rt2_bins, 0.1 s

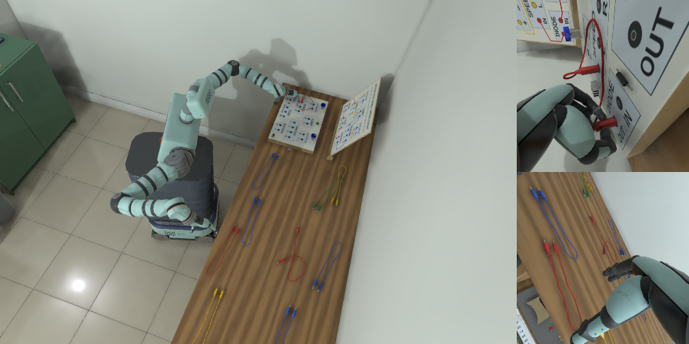R 244 -551 192, -1 -15 -99, 100 -1 -1, 81, tips 13 -10 103, 18 89 104, 3 90 105. L 677 486 41, 8 74 -67, -100 8 -3, 5, tips 11 -26 90, 15 -51 94, 5 -38 53. Base. Camera 410 -1189 1615, 4 56 -83, 100 3 6

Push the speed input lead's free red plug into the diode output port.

0 128 128 128 128 128 128 0 128 128 128 128 128 128 128 128 128 128 123 137 126 128 128 203 128 128 128 128 127 127 128 129 130 128 128 128
